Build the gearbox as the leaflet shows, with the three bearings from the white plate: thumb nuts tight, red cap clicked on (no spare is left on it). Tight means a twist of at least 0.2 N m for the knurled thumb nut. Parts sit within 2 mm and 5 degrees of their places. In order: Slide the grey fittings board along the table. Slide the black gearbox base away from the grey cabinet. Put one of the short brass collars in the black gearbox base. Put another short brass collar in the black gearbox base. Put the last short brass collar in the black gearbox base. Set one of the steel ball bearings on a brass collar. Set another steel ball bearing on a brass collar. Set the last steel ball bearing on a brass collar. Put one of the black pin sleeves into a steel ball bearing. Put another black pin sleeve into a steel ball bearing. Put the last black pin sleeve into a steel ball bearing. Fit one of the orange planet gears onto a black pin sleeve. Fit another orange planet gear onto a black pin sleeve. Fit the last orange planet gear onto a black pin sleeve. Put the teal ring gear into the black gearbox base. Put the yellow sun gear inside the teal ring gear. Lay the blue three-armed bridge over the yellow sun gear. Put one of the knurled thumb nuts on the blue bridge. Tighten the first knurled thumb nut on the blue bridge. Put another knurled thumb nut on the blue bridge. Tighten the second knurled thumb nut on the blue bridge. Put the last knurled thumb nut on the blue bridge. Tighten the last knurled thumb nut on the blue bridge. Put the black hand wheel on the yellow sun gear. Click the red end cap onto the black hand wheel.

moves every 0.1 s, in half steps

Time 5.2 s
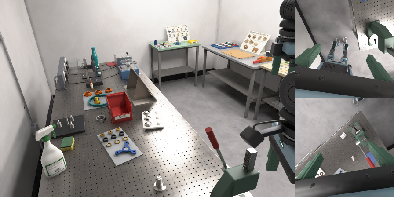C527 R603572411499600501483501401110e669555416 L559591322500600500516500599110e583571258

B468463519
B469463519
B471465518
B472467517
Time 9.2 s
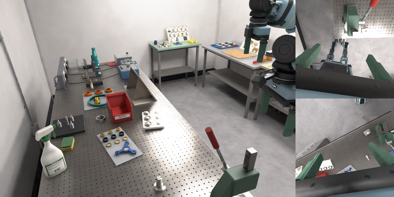C527 R607572477499600501505501400110e672555496 L584591381500600500495500600110e623571324

B506467508
B506466509
B506465509
B506464509
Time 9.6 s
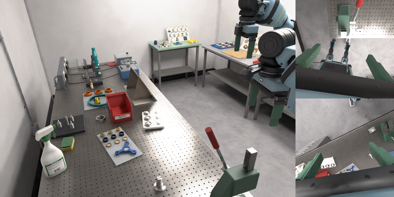C527 R601572490499600500507501400110e666555510 L580591393500600500492500600110e621571336

B506464509
B506463509
B507463509
B507462509
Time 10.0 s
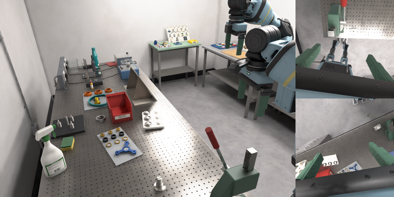C527 R595572503499600500510501401110e659555525 L577591406500600500489500599110e619571351

B507461510
B507461510
B507461510
B507460510
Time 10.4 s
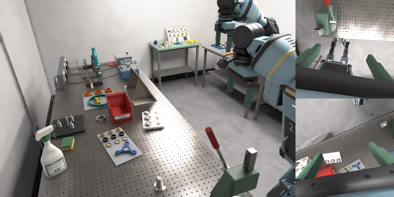C527 R587572517499600500513501401110e650555541 L572591420500600500486500599110e616571365

B507460510
B507460510
B507460510
B507459510
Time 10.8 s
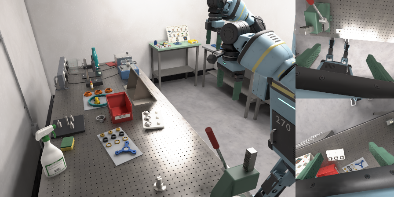C527 R579572532499600500516501401110e642555558 L567591434500600500483500599110e613571381

B507459510
B507459511
B508459511
B508459510
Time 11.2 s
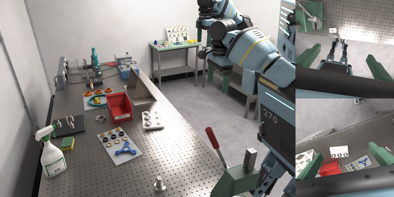C527 R570572546499600500519501402110e632555574 L561591448500600500480500598110e609571396

B507460510
B507460510
B507460510
B507460510
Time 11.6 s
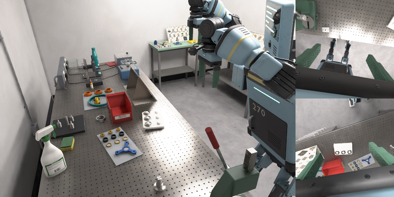C527 R561572560499600500522501403110e622555589 L555591461500600500477500597110e604571411

B507460510
B507460510
B507461510
B507462510
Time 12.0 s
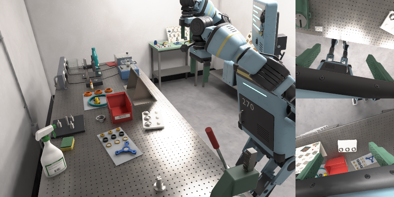C527 R552572573499600500525500403110e612555605 L549591474500600500474500597110e600571426

B507462509
B507463509
B506463509
B506464509
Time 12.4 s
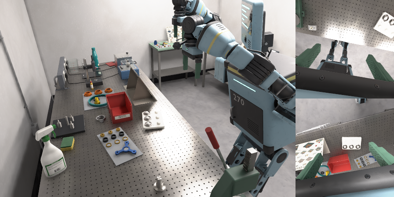C527 R543572585499600500528501404110e602555619 L543591486500600500471500596110e595571439

B506464509
B506465509
B506466509
B506467508
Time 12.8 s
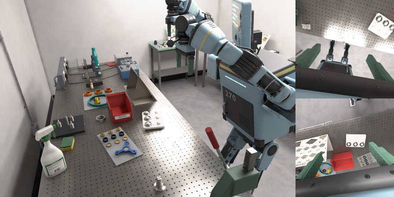C527 R534572596499600500531500405110e592555631 L537591497500600500469500595110e590571452

B506468508
B506469508
B505470508
B505471507
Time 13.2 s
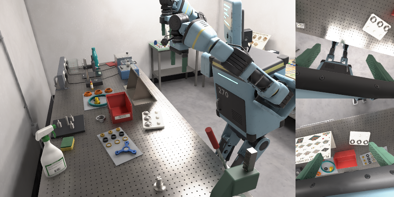C527 R526572606499600500533500406110e583555642 L531591507500600500466500594110e585571463

B505471507
B505472507
B505474507
B504475506
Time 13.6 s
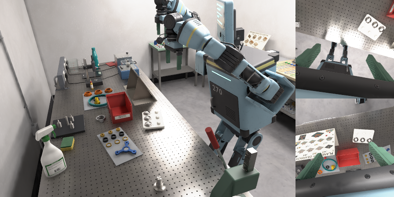C527 R519572614499600500535500406110e575555652 L526591516500600500465500593110e581571473

B504476506
B504477506
B504479505
B503480505
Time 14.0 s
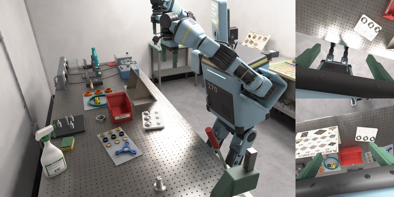C527 R513572621499600500536500407110e568555660 L521591523500600500463500593110e577571481

B503481505
B503482505
B503484504
B503485504
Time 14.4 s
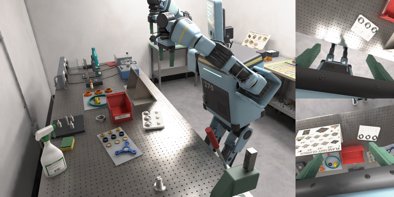C527 R508572626499600500538500407110e562555666 L518591528500600500462500592110e574571487

B502486503
B502488503
B502489503
B502490502
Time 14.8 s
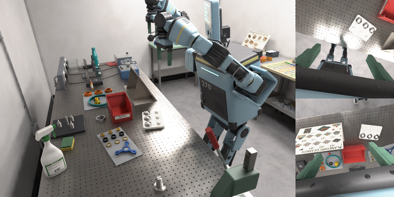C527 R505572629499600500539500408110e558555670 L516591531500600500461500592110e572571492

B501492502
B501494502
B501495501
B501496501
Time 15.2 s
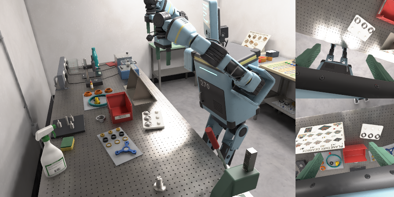C527 R503572631499600500539500408110e556555673 L514591533500600500460500592110e570571494

hold
B500499500
hold
hold
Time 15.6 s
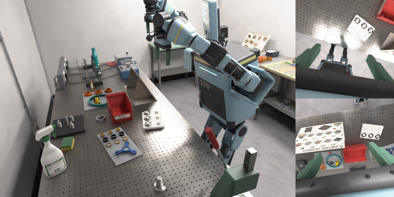C527 R503572632499600500539500408110e556555673 L514591533500600500460500592110e570571495

hold
hold
hold
B500500505
B500499514
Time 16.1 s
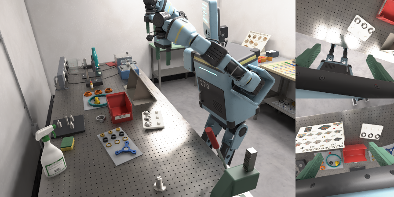C527 R502572630499600500540500408110e555555673 L515591532500600500459500591110e571571494

B501498524
B501498533
B501497542
B502497550
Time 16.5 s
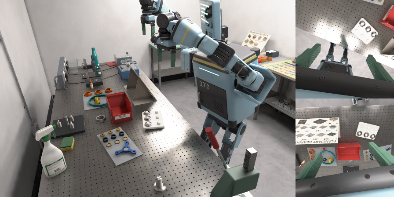C527 R496572619499600500550501413110e545555668 L519591522500600500450500586110e578571491

B502496557
B502496564
B502495569
B502495573
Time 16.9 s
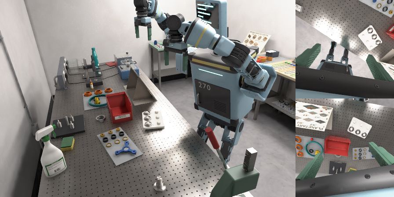C527 R488572596499600500566501425110e528555654 L530591506500600500433500575110e593571487

B502495577
B503495579
B503495580
B503495579
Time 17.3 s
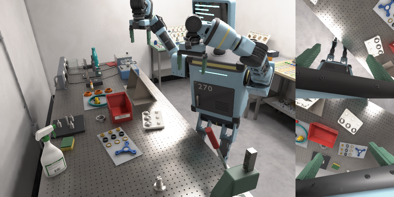C527 R485572566499600500582501443110e510555633 L548591489500600500417500556110e613571487

B502495577
B502495574
B502495570
B502496566
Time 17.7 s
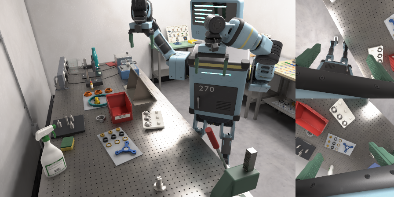C527 R489571540499600499593501463110e498555609 L567591479500600500407500536110e632571490

B502496559
B502496552
B501497544
B501498535
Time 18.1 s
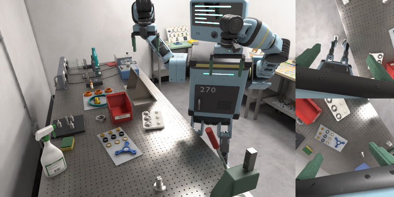C527 R494572522499600499597501477110e492555591 L581591474500600500402500522110e644571496

B501498526
B501499517
hold
hold
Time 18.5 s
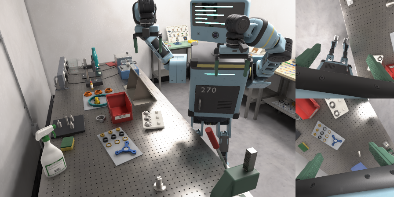C527 R497572517499600499598501482110e491555585 L585591472500600500402500518110e648571498

hold
hold
hold
hold
hold
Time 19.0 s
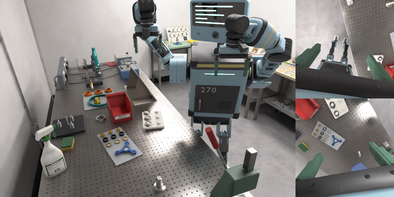C527 R497572517499600499598500481110e491555585 L585591473500600500402500518110e648571498

R496500501500504500500
R491500503498510501500
R480502505496516499500
R472504506496522499500
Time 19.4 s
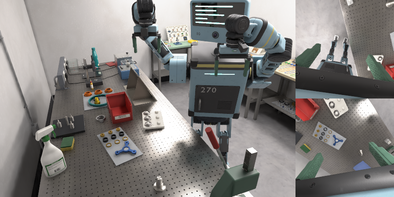C527 R494572518499600498597500475110e491556586 L585591473500600500402500518110e648571498

R465504508496530499500
R457504511496538499500
R448506514493544498500e494506525
R441510519491550499500e494508532
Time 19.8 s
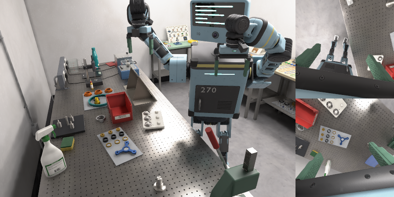C527 R485573520499600493586497449110e489557590 L585591472500600500402500518110e648571498

R436512523491554499500e490512531
R428518525492560496500e486516533
R422520532492566494500e485518535
R417526536491570493500e485522537
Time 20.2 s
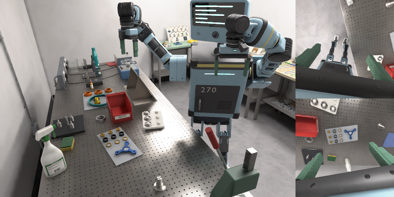C527 R469576526498599487554490417110e486561598 L585591473500600500402500518110e648571498

R415532541491572493500
R413538543491576493500
R411546548492578490500
R411554553493580487500
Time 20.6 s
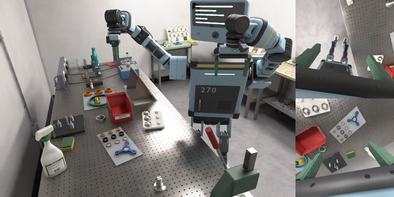C527 R450584535497598482499482402110e482567606 L585591473500600500402500518110e648571498

R411560555493582487500
R414568556493584487500
R419576558495584487500
R425582558497582484500e481544530
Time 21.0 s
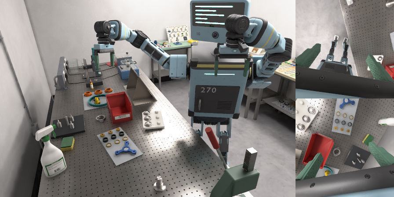C527 R430599547495598479439480423110e479575614 L585591473500600500402500518110e648571498

R431588556498580484500e478548527
R436596554501578485500e481548524
R444598552501578485500e484546521
R451602547504576486500e485546518
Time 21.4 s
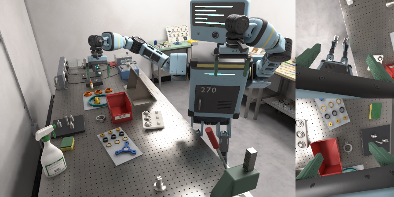C527 R416620560496598480404490473110e474586619 L585591473500600500402500518110e648572498

R458602544504572486500e484544516
R465602540504568488500e485544512
R472602535506566487500e486544507
R477598530507562489500e487542505
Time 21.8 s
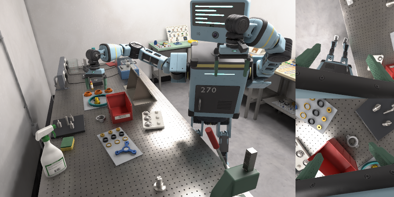C527 R408643568497599485403501525110e471596622 L585591473500600500402500518110e648572498

R482592528507558491500e489540504
R489590523508554493500e489538500
R491584518509550495500e491536499
R493576515507546495500e490532497
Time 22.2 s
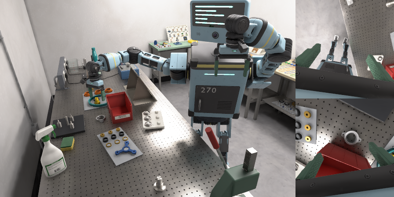C527 R404663574499600491422505563110e468605622 L585591473500600500402500518110e648572498

R496570514507542495500e490528497
R500564511508536497500e492526496
R499556509508532497500e494524494
R500550506506528498500e494522494
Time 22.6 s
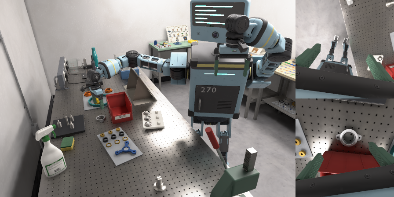C527 R404677576500600496444504583110e467611621 L585591473500600500402500518110e648572498

R499540504504524501500e494516496
R501534504504520501500e497512497
R503530503504516501500e496512495
R501520502503512501500e497510497
